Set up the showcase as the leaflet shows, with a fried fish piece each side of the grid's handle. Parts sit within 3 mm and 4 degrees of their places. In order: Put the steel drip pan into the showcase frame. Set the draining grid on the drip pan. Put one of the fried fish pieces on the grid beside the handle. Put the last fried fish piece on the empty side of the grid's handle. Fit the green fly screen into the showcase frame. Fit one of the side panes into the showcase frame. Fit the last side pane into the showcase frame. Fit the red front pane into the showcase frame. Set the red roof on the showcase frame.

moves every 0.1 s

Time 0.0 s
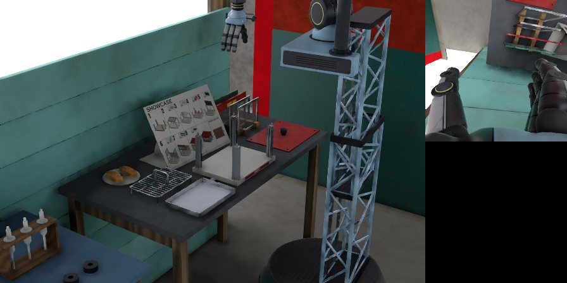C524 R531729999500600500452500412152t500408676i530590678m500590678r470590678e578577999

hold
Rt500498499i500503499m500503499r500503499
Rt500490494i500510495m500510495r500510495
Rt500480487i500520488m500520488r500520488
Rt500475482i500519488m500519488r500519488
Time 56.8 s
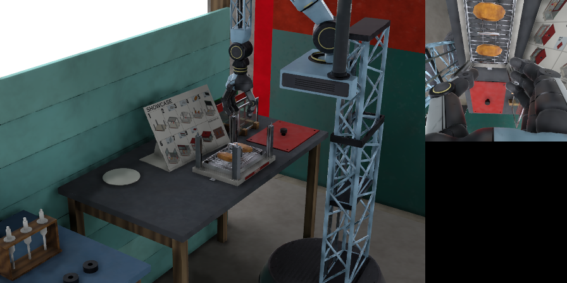C524 R530767927500600500418500557066t500451676i530534678m500540679r470533678e541582925

R500491537t500512500i500488500m500488500r500488500
R501493540t500512500i500488500m500488500r500489500
R501495541t500512500i500494500m500488500r500494500
R501496541t500513500i500495500m500489500r500496500
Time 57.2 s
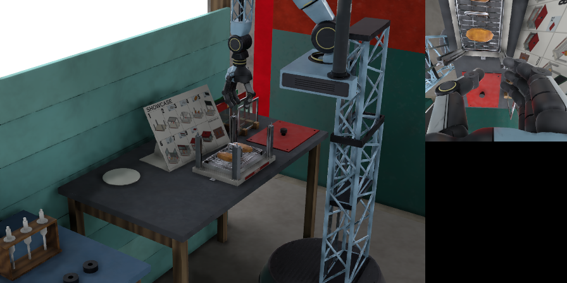C524 R530764941500600500418500557042t500462676i530522679m500528679r470521678e546580935

R501497541t500513500m500494500
R499498542t500512500m500496500
R498500542t500503499i500497499m500497499r500498499
R497501541t500502500i500499500m500498500r500499500
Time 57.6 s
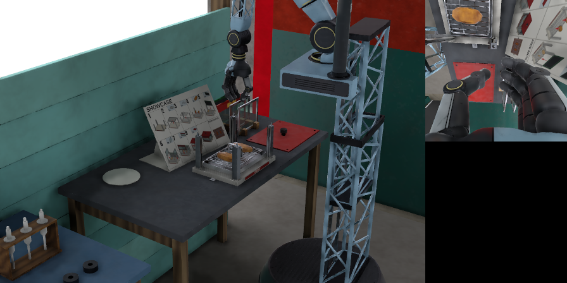C524 R530763961500600500418500557019t500477676i530518678m500519679r470518678e550580947

R496501540t500503500
R495502541501501500500t500505499i500499500m500498500r500498500
R494503541t500503500i500501500m500500499r500501500
R493504540r500501500
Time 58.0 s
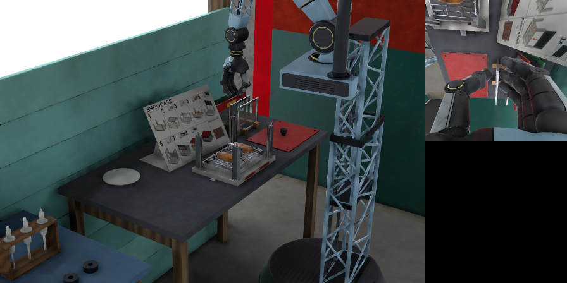C524 R527763979500600500418500557014t500479676i530517678m500517678r470517678e552583956

R492505540i500501500m500501500r500501500
R491507539
R489508539
R488508538
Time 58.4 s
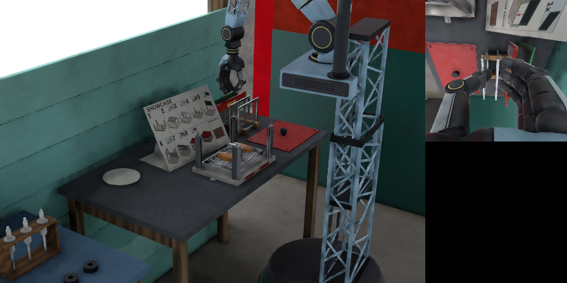C524 R523766996501600500418500557015t500479676i530518678m500518678r470518678e551589966

R487509538
R487510538
R487511538
R488512536
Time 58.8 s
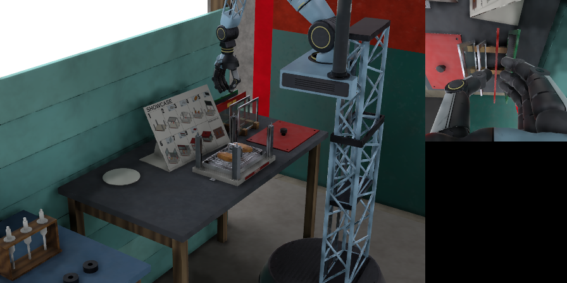C524 R517770999501600500418500557015t500479676i530518678m500518678r470518678e549596975

R490512532
R492510527
R494507520
R497505513
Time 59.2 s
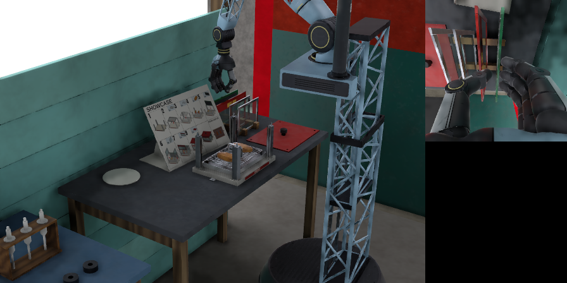C524 R514775999501600500418501557015t500479676i530518678m500518678r470518678e548604982

R498502506
hold
hold
hold
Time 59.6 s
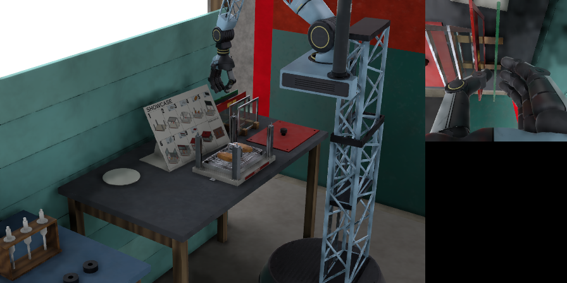C524 R513776999500600501418500557015t500480676i530518678m500518678r470518678e548604983

R501506500
R501513500
R500519500499500501500
R499521501
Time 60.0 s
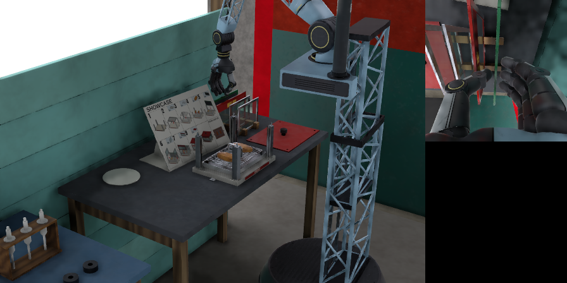C524 R513780999500600500418500557015t500480676i530518678m500518678r470518678e547608985

R501517501500500500500
R501511500t500502500i500498500m500498500r500498500
R500506499t500506500i500494500m500495500r500495500
Rm500495500r500495500
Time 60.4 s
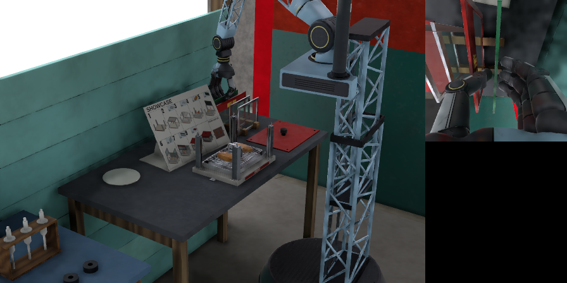C524 R513786999500600500418500557012t500481676i530517678m500517678r470517678e545612987

Rt500506500i500494500m500495500r500495500
R500500500t500506500i500494500m500495500r500495500
Rt500506500i500494500m500495500r500495500
Rt500502499i500498499m500499499r500499499
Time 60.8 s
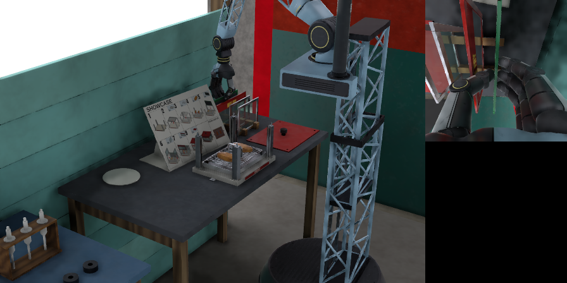C524 R513786999500600500418500557003t500486677i530511679m500512679r470512679e545612987

Rt500510495i500495497m500495498r500495498
Rt500519490i500490495m500491496r500491496
Rt500525486i500486494m500487494r500487494
Rt500524487r500487494
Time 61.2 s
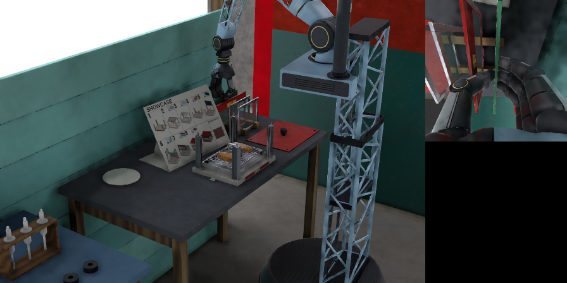C524 R513786999500600500418500557000t500487676i530511678m500511678r470511678e545612987

R501498500r500487494
R501488500501500502500i500486494
R501475500503500504500
R502460500503500504500
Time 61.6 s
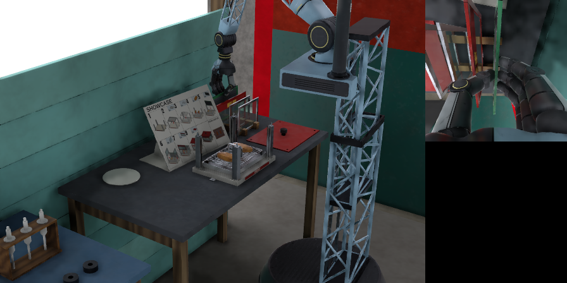C524 R513779999496600503418495557000t500488675i530511678m500511678r470511678e548608986

R503449500502500503500
R507444502501500502500
R512444503
R516445499
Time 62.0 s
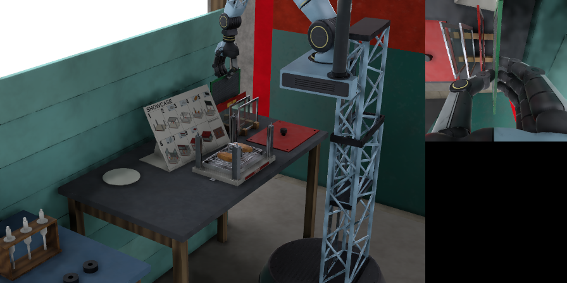C524 R517756999493600505418492557000t500488675i530511678m500511678r470511678e560590978

R517446493
R516451484
R515457474
R511467463
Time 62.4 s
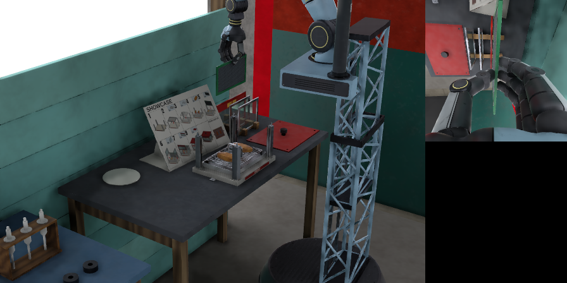C524 R523737999493600505418492557000t500488675i530511678m500511678r470511678e572575965

R506475454
R500483448
R496489445
R493495443
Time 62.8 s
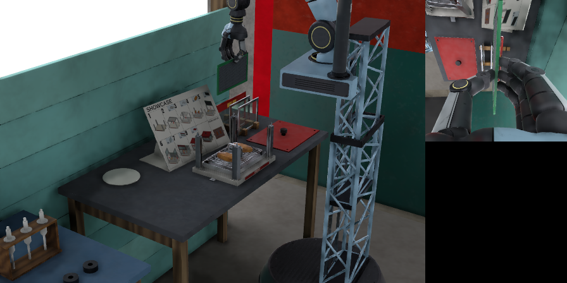C524 R524729996493600505418492557000t500488675i530511678m500511678r470511678e578566949

R490499443
R487501444
R485502445
R484503445
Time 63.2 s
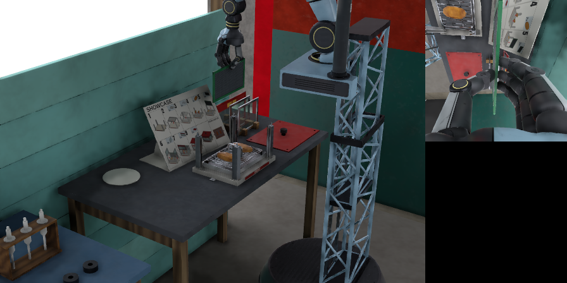C524 R519730972494600505418492557000t500488675i530511678m500511678r470511678e576563937

R484504445
R483505445
R482506445
R482507446
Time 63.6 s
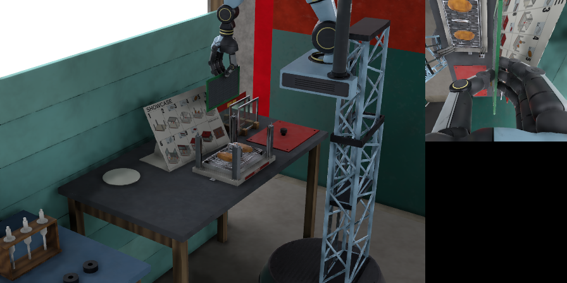C524 R512732948494600505418492557000t500488675i530511678m500511678r470511678e572563926

R483508446
R485509446
R488511448
R492511457
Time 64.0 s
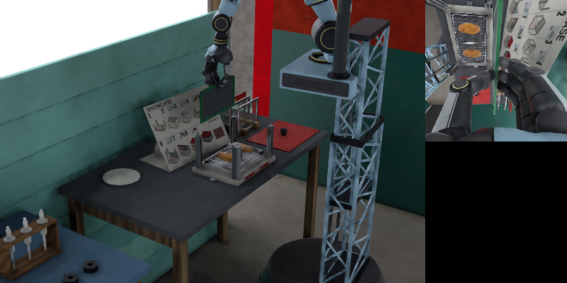C524 R506737925494600505418492557000t500488675i530511678m500511678r470511678e565566914

R495509468
R498504483
hold
hold
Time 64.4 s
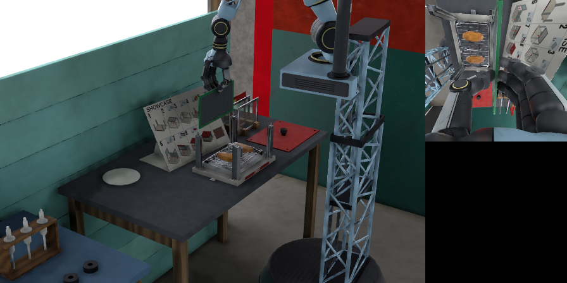C524 R505738919494600505418492557000t500488675i530511678m500511678r470511678e563567909

R500500501
hold
hold
R499504499501500499500
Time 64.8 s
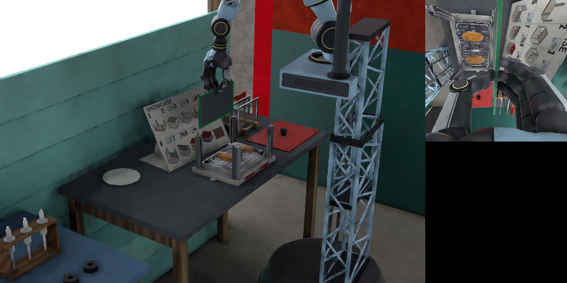C524 R505739919494600504418492557000t500488675i530511678m500511678r470511678e562567910

R499509498502500499500
R498512498502500499500
R499512499
R500511501
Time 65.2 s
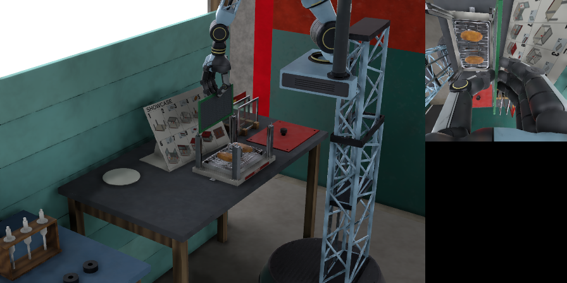C524 R504744918495600507418492557000t500488675i530511678m500511678r470511678e557570907

R501510501
R499507499
R499503498
R500502499499500500500
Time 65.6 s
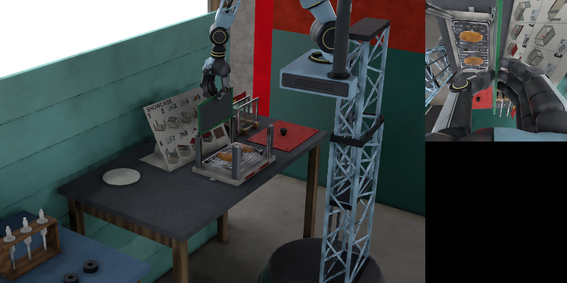C524 R504747917495600506418492557000t500488675i530511678m500511678r470511678e554572906

R501503501499500501500t500522489m500487495
R501505502498500501500
R502506502498500501500
R502507502
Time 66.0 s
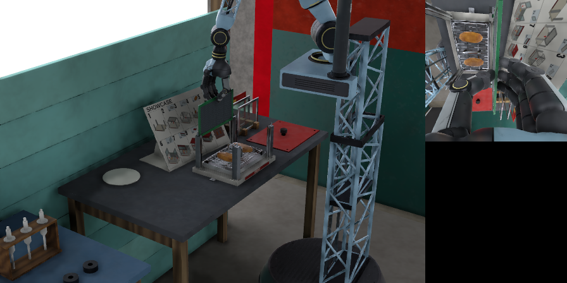C524 R504749918494600504418493557000t500488675i530511678m500511678r470511678e553573909

R502507501
R501505500
hold
hold
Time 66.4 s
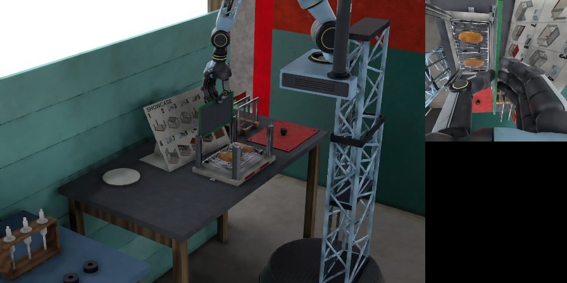C524 R505751918494600504418493557000t500488675i530511678m500511678r470511678e551574910

R500499501
hold
hold
R501507500
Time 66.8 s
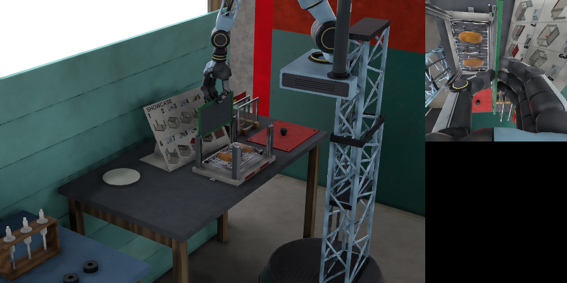C524 R505751919494600504418493557000t500488675i530511678m500511678r470511678e551574910

R501516500
R500526500
R499531500
R500534501
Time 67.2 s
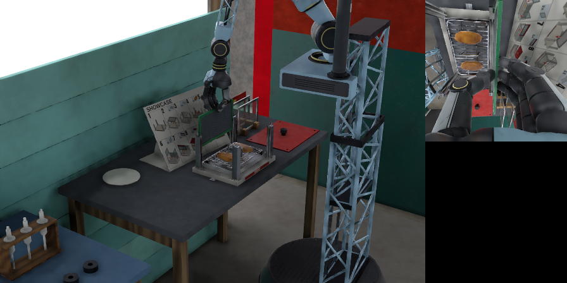C524 R505763918494600504418493557000t500488675i530511678m500511678r470511678e541581910

R500535501
R500535500
R500533500
R501526500
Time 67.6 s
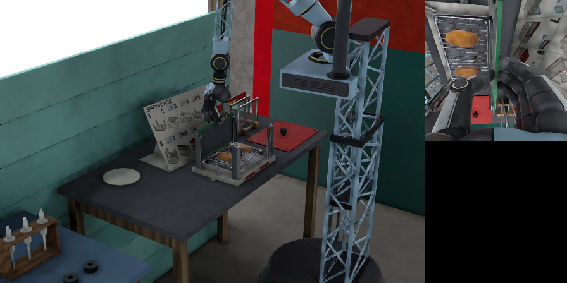C524 R505778919494600504418493557000t500488675i530511678m500511678r470511678e529593911

R501519500
R500513500
R500509500t500517492i500489495m500490496r500490496
Rt500506498i500496499m500497499r500497499
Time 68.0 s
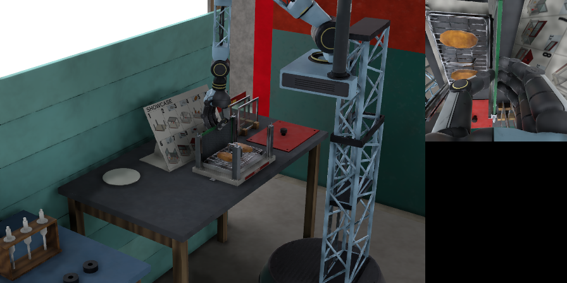C524 R505783919494600504418493557000t500488675i530511678m500511678r470511678e524599911

Rt500499500i500501500m500501500r500501500
hold
Rt500499500i500501500m500501500r500501500
hold
Rt500497500i500503500m500503500r500503500
Rt500494499i500507499m500507499r500506499
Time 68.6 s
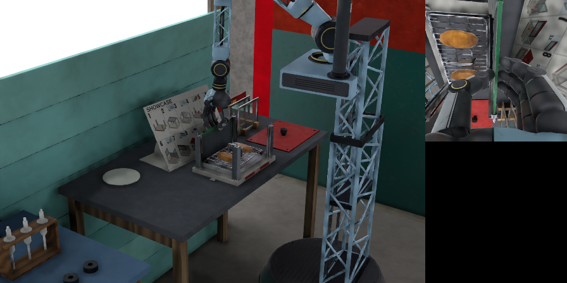C524 R505783919494600504418493557006t500484676i530514679m500514678r470514678e524599911

Rt500493499m500506499
Rt500496500i500504500m500504500r500503500
hold
R500497500
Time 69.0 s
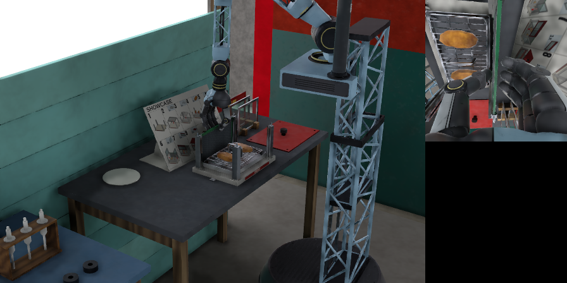C524 R505783919494600504418493557017t500479676i530519678m500519678r470518678e523599911

R500488500
R501481502
R504479508
R506480518
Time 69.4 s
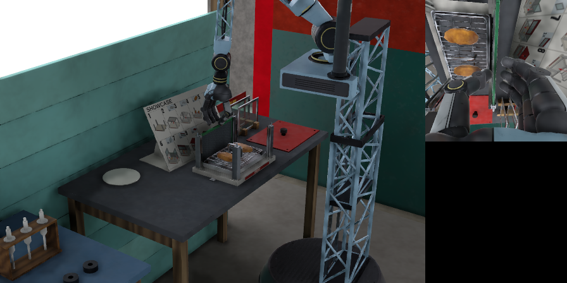C524 R506775921494600504418492557017t500479676i530519678m500519678r470518678e529593912

R510480533
R515481545499500499500
R518485552
R518491554499500499500e518492545
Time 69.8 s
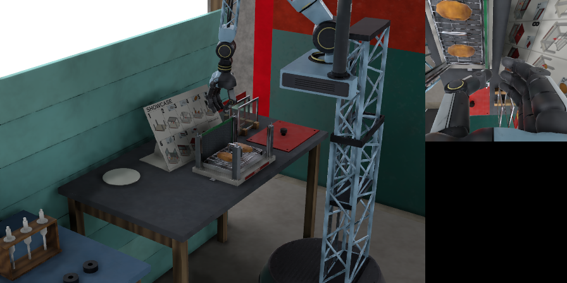C524 R512768940494600503418494557017t500479676i530519678m500519678r470518678e537586928

R518496554
R518499556500500498500
R519502558499500498500
R518505557
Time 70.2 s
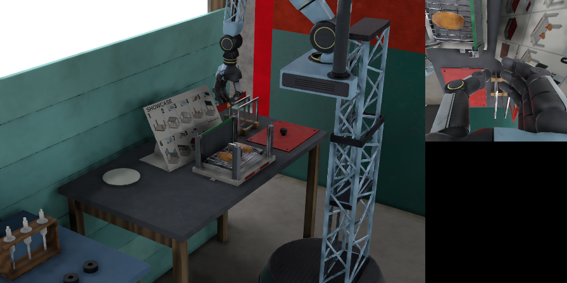C524 R519768964497600502418496557017t500479676i530519678m500519678r470518678e544586948

R518507557500500499500
R518508557500500499500
R518509556500500499500
R518509557
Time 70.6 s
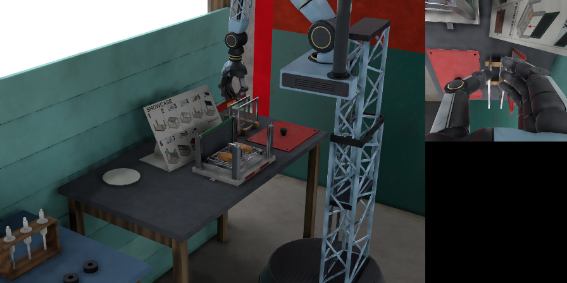C524 R526771986498600501418497557017t500479676i530519678m500519678r470518678e551590968

R518508555
R517507552500500500500
R514507541
R510506529
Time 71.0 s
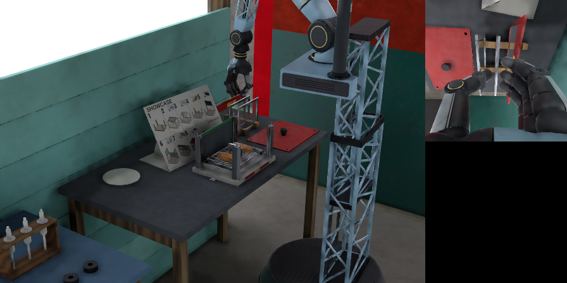C524 R533775999498600501418498557017t500479676i530519678m500519678r470518678e559595983

R504503514
hold
R500500500
hold
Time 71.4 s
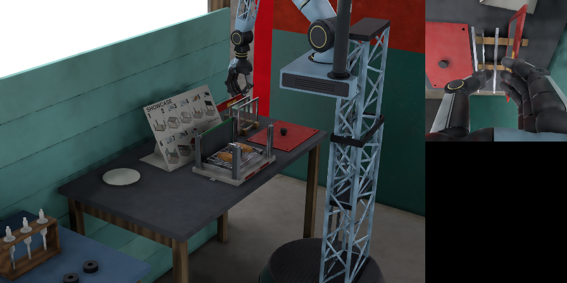C524 R534776999498600501418498557017t500479676i530519678m500519678r470518678e561596986

R500500500
R498499500 B499500500
R497499501 B497500500
R495500503 B495500500
R494500504 B493500500
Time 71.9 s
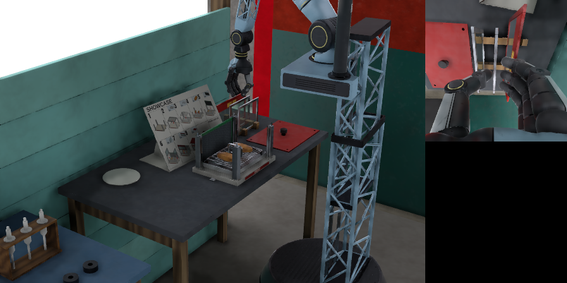C524 R534775999498600501418498557017t500479676i530519678m500519678r470518678e561596985

R492500504 B491500500
R491500505 B489500500
R489500506 B487500500
R488500507 B486500501
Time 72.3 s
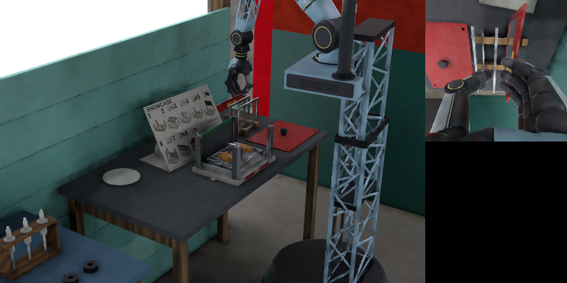C524 R534776999498600501418498557017t500479676i530519678m500519678r470518678e564598983

R487500507 B485500501
R487500507 B485500500
R487500508 B484500500
R487500508 B484500500
